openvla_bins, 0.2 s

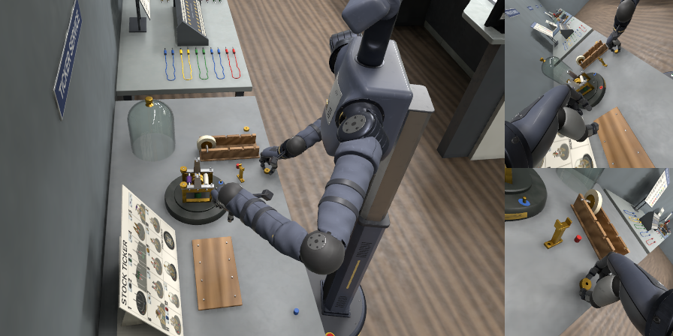R 62 7 1854, -8 71 70, -73 -52 45, 10, tips 16 30 124, 15 65 125, 6 43 66, -10 41 59, -21 40 53. L -71 139 1380, -8 71 70, 16 70 -69, 15, tips 15 -25 124, 15 -68 126, 6 -43 74, -10 -40 66, -21 -39 60. Base. Camera 1311, 8 -71 -70

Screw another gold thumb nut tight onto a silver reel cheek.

128 124 124 128 128 128 0 128 128 128 128 128 128 128 128 128 128 128 128 128 128 128 128 128 128 128 128 128 40 128 128 128 128 128 128 128 128 128 128 128 128 128 128 128 128 128 128
